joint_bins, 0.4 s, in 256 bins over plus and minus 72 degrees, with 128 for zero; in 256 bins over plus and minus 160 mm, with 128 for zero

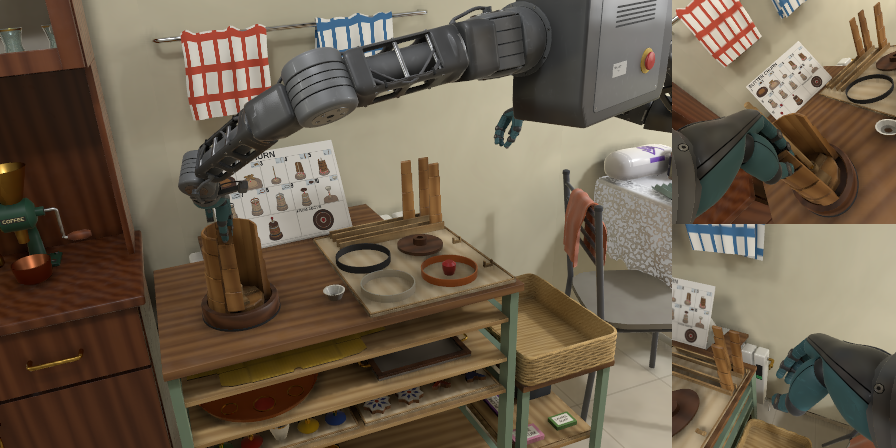R joints -31 31 14 137 28 -62 47, 396 -307 271, 16 39 -91, 92 -39 0, 24, tips 15 28 124, 24 66 125, 6 66 126, -10 41 66. L joints 80 79 -112 71 151 -38 -81, 517 566 241, 10 -5 -99, -82 56 -11, 3, tips 16 -37 124, 24 -55 126, 7 -56 125, -10 -43 56. Torso joints 570. Base. Camera -602 1123 749, 73 -57 -38, -64 -76 -8

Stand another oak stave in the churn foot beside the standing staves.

128 128 128 128 128 128 128 63 128 128 128 128 128 128 128 128 128 128 128 128 125 124 129 122 131 125 123 0 128 128 128 128 128 128 128 128 128 128 128 128 128 128 128 128
